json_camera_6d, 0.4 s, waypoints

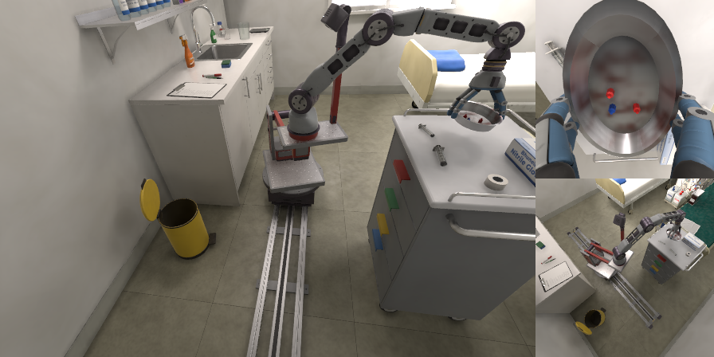R 756 -232 917, 2 88 48, 97 10 -22, 126, tips 19 -74 145, 18 71 146, -18 71 147, -18 -73 146. Base. Camera 1493, -7 -76 -65
{"arm": {"position": [0.756, -0.232, 0.917], "rotation": [0.237, -0.472, 0.849, 0.971, 0.097, -0.217], "gripper": 0.126, "thumb": [0.019, -0.074, 0.145], "index": [0.018, 0.071, 0.146], "middle": [-0.018, 0.071, 0.147], "ring": [-0.018, -0.073, 0.146]}, "base": [0.000, 0.000, 0.000]}

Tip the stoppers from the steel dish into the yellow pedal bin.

{"arm": {"position": [0.638, -0.221, 0.906], "rotation": [0.532, -0.408, 0.742, 0.846, 0.299, -0.442], "gripper": 0.115, "thumb": [0.018, -0.066, 0.148], "index": [0.018, 0.056, 0.151], "middle": [-0.018, 0.047, 0.152], "ring": [-0.018, -0.045, 0.152]}, "base": [0.000, 0.000, 0.000]}
